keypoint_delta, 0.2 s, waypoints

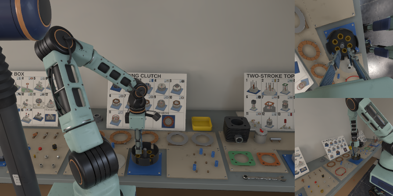R -48 735 946, 0 100 0, -6 0 -100, 27. Base. Camera 824, -1 47 88, 100 2 0

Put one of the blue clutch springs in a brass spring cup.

R499483501500500499500500499
